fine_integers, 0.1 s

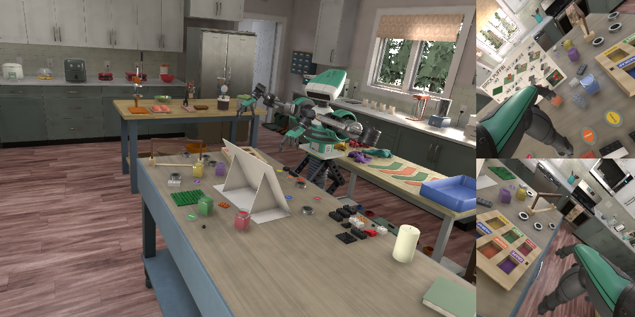R 442 -274 241, 0 0 -100, 100 -1 0, 96, tips 15 -12 123, 23 106 124, 6 106 125, -10 40 66, -21 39 60. L 445 267 189, -1 0 -100, -100 0 1, 96, tips 15 12 123, 23 -104 125, 6 -106 125, -10 -40 66, -21 -39 60. Base. Camera 1552 1738 770, -44 -83 -34, -89 44 8
44162,-27369,24098,-22286,-22124,-7,9600,1512,-1230,12299,2319,10557,12428,591,10635,12532,-970,3994,6612,-2097,3938,5967,44489,26695,18931,22208,-22165,-56,9600,1512,1180,12315,2337,-10391,12472,592,-10560,12528,-994,-4013,6613,-2140,-3863,5973,0,0,0

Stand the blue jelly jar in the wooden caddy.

44215,-27404,24068,-22282,-22120,-5,9600,1492,-1200,12307,2326,10562,12426,597,10635,12531,-1027,3983,6652,-2072,3937,5965,47161,23772,17800,22106,-22270,-79,8061,1512,-20,12415,2337,-9091,12572,593,-9360,12528,-1000,-4020,6611,-2111,-3837,6023,6,-8,-2
